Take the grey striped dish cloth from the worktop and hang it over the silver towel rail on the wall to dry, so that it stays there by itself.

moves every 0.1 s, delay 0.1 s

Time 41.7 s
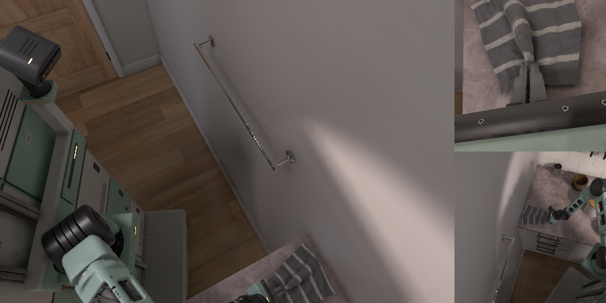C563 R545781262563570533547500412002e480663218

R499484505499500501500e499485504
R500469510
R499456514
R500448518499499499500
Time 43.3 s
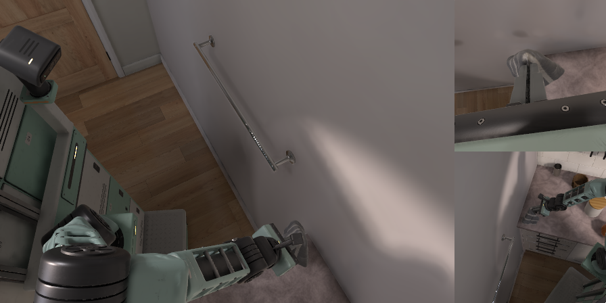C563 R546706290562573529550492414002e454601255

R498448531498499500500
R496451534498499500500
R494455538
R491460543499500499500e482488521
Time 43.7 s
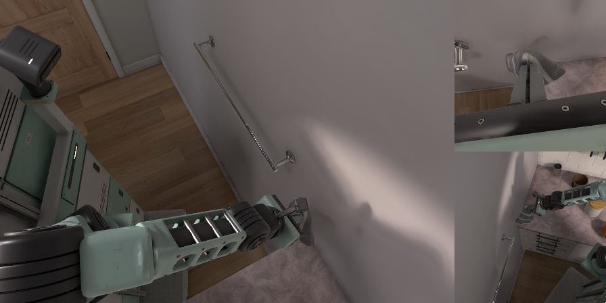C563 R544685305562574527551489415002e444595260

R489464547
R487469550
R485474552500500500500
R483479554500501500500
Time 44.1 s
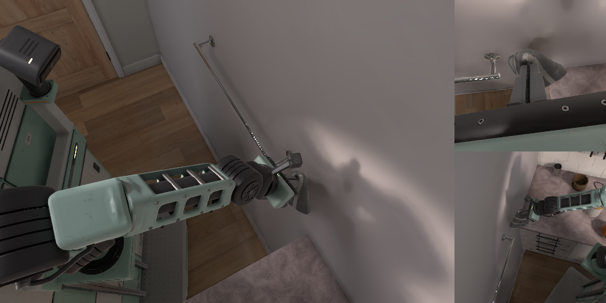C563 R540674322562573527550489414002e438591270

R481482555
R481486556501501500500
R480489556501501500500
R480493556501501500500
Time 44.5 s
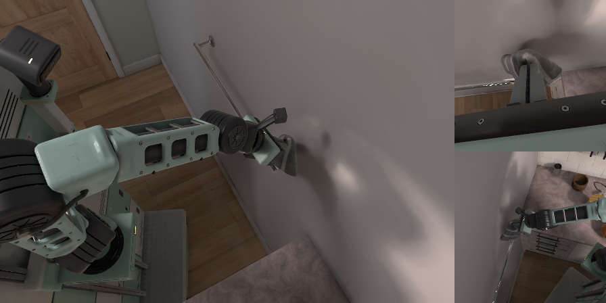C563 R533669344562574526549490413002e435589282

R479494556501501500500
R479497555502502500500
R478499555502502500500
R479500553
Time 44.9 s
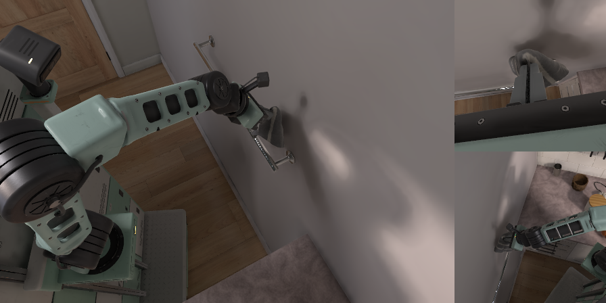C563 R525668368563573526547491412002e440590289

R480501549501501500500
R485500537502501500500
R489500525
R494499512
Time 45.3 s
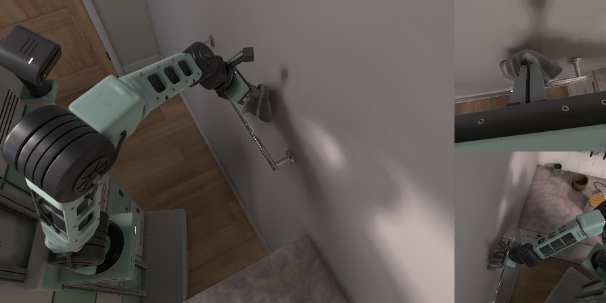C563 R520668381563573527546493411002e446593295

hold
hold
R499500500
hold
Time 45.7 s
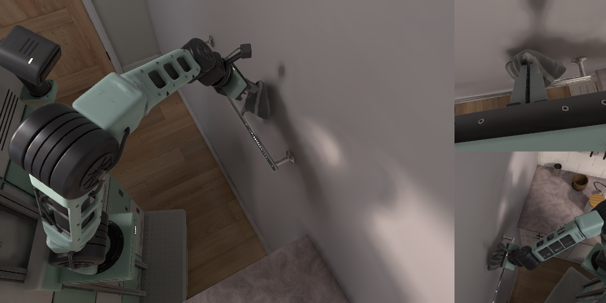C563 R519668382563573527546493411002e447593296

hold
hold
hold
hold
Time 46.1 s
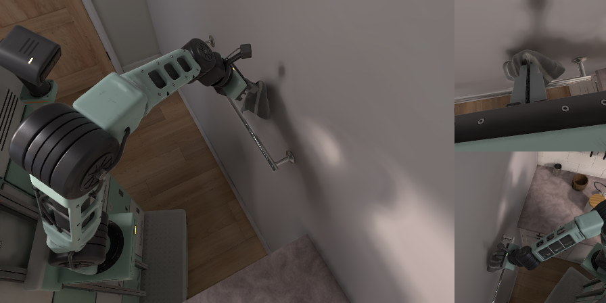C563 R519668382563573527546493411002e447593296

hold
hold
hold
hold
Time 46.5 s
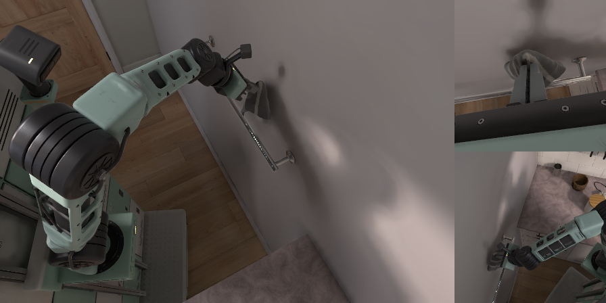C563 R519668382563573527546493411002e447593296

hold
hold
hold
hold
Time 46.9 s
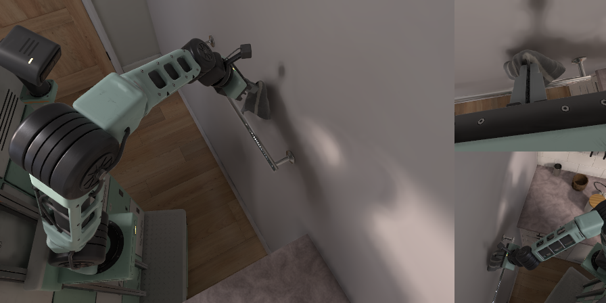C563 R519668382563573527546493411002e447593296

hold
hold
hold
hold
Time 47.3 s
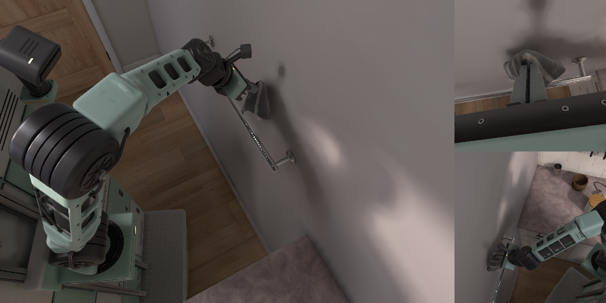C563 R519668382563573527546493411002e447593296

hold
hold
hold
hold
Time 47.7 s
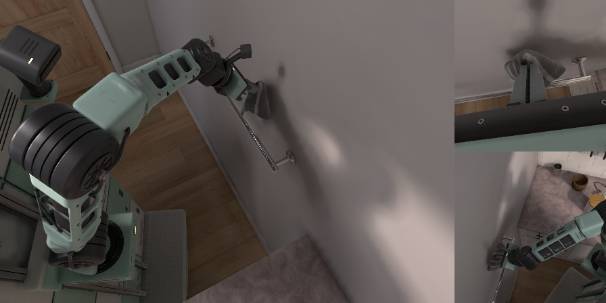C563 R519668382563573527546493411002e447593296

R501506502
R504515504
R506526504
R505533504
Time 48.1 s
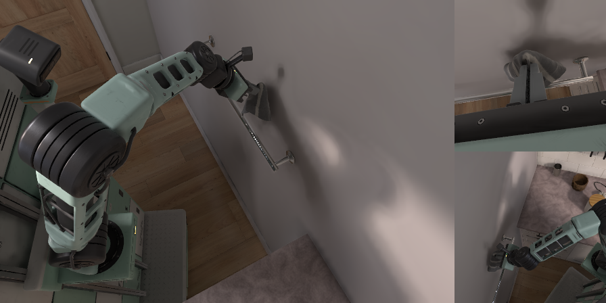C563 R521675383563573527546493411002e451595298

R502537502500501500500
R499538501
R495537499500500501500
R493536497
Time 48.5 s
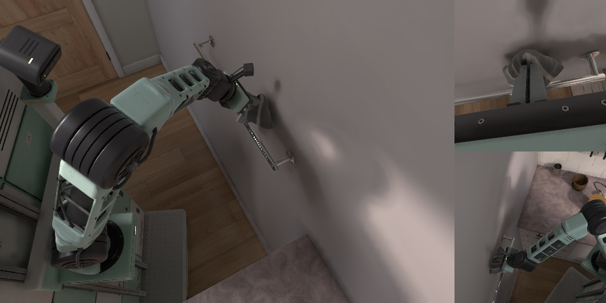C563 R521690384563573527546493411002e457599302

R489532494501500500500
R485528492501500500500
R481524491501500501500
R480523490501500501500
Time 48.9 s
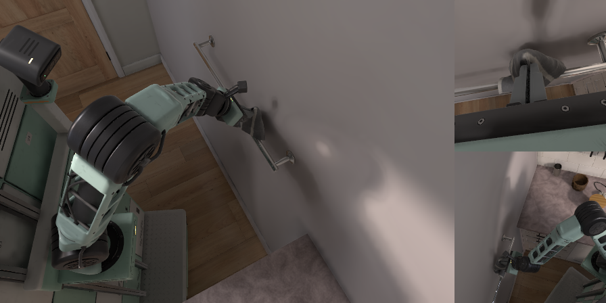C563 R515702381562573528546495411002e460601304

R480523490502500501500
R482524491
R485526493501500501500
R489528496501500501500
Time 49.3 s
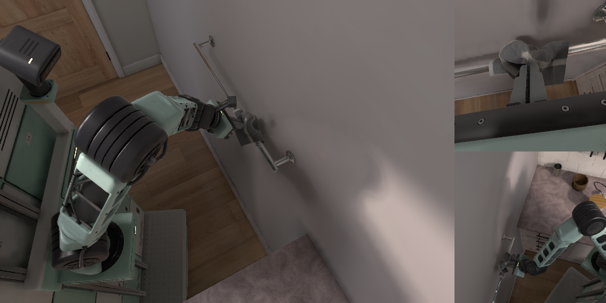C563 R509712377561573529546497411002e463603306

R496529499
R503529501501500500500
R507525503
R507519504
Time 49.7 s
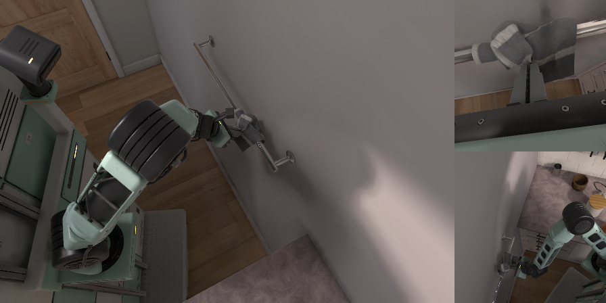C563 R510722378561573530546498411002e472610309

R504510503
hold
hold
hold
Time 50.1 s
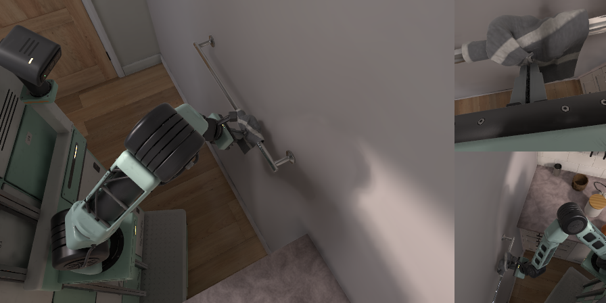C563 R511724378561573530546498411002e475613310

hold
hold
hold
hold
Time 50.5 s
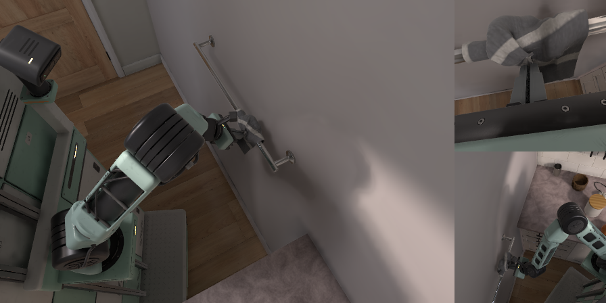C563 R511724378561573530546498411002e475613310

hold
hold
hold
hold
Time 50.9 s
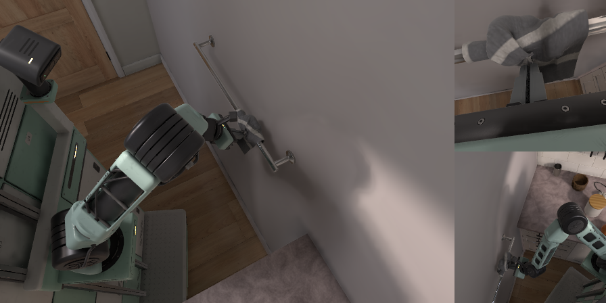C563 R511724378561573530546498411002e475613310

hold
hold
hold
hold
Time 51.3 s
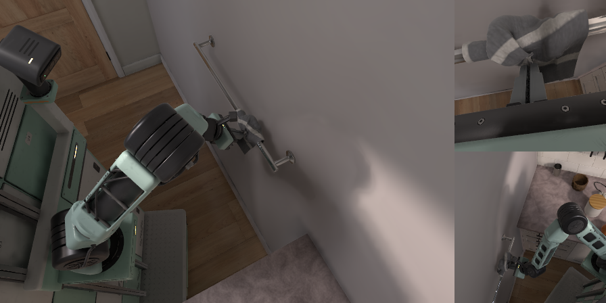C563 R511724378561573530546498411002e475613310

hold
hold
hold
R499499499
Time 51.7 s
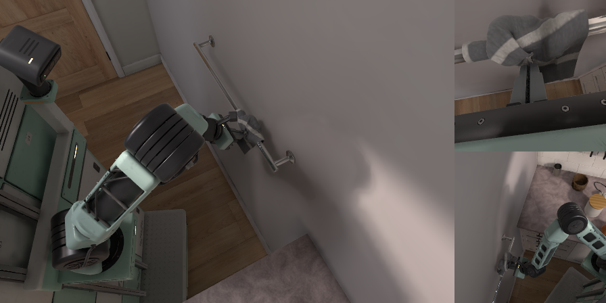C563 R511724378561573530546498411002e475613310

R501495499
R503491499
R504488499
R504488498
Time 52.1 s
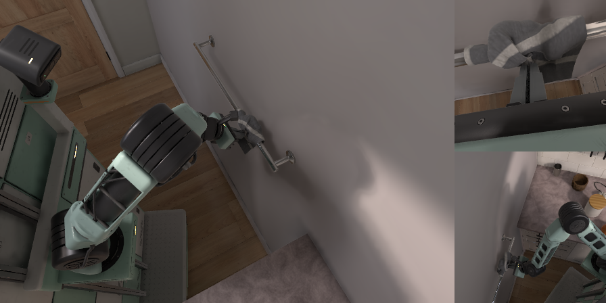C563 R513722378561573530546498411002e473611308

R502492499
hold
hold
hold
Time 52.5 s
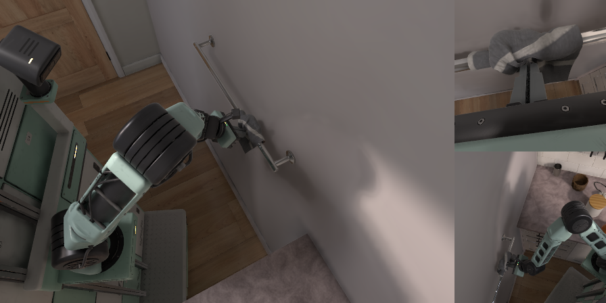C563 R513720377561573530546498411002e472610308

hold
hold
hold
hold
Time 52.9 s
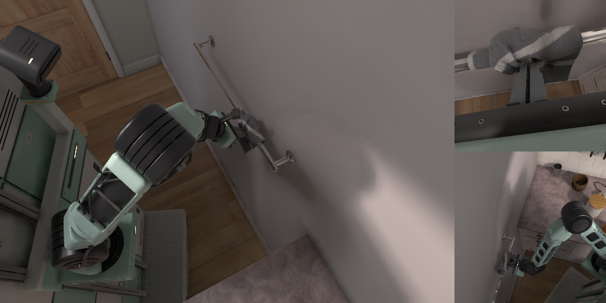C563 R513720377561573530546498411002e472610308

R499492500500501500500
R499485500500503500500
R499474501501505500500
R500468501501506500500
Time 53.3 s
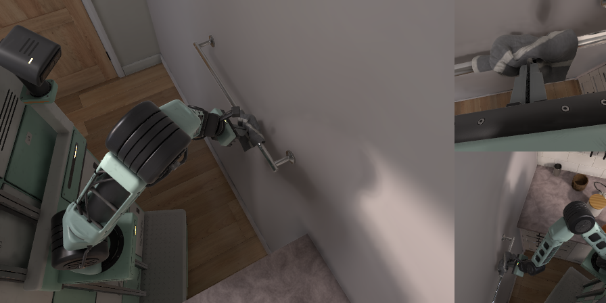C563 R513715377562573528543499410002e468606307

R503464503501508500500
R506463504500509500500
R510464506500511500500
R513465507500511500500
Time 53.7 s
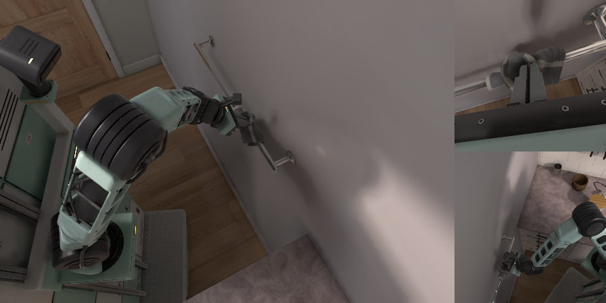C563 R517699379565573520529500404002e459601306

R516468508500512500500
R516468508500512500500
R514468507500511500500
R512467505500510500500
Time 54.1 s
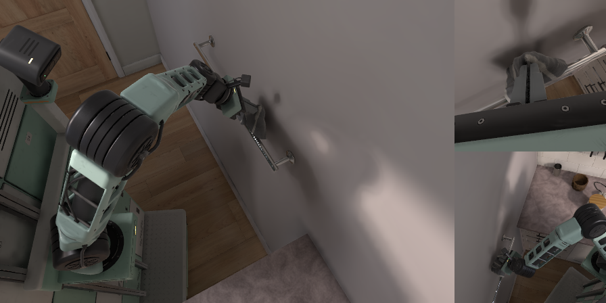C563 R522688382567573511516500401002e458600307

R509466504500509499500
R507467503500508499500
R504472502500506499500
R501479501500504500500
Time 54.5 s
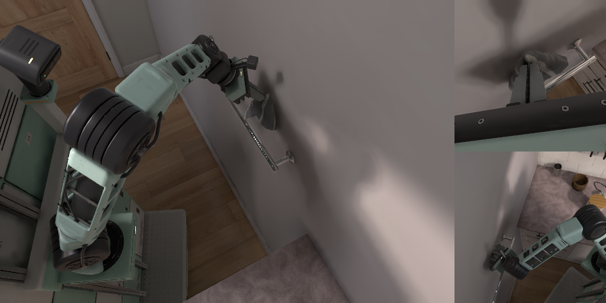C563 R526675383568573503505500400002e457600308

R499489501
R499495500
hold
hold
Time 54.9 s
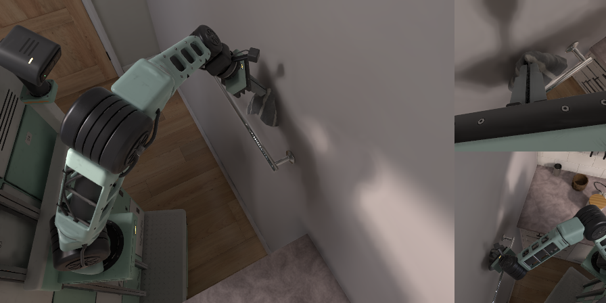C563 R526673383568573503504500400002e456600307

hold
hold
hold
hold
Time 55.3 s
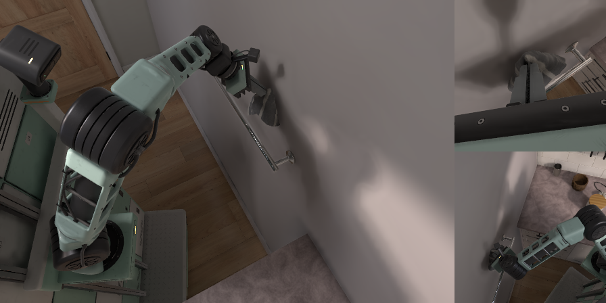C563 R526673383568573503504500400002e456600307

hold
hold
hold
hold
